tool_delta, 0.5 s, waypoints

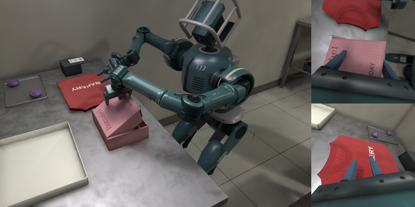R -294 636 1213, -84 48 -24, -48 -48 73, 36. L -167 615 964, -15 85 50, 88 -12 46, 96. Base. Camera 1596, 0 55 83, 100 -1 0

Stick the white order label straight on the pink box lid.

R440607509494510461500 L491503513509500506499 B500500500
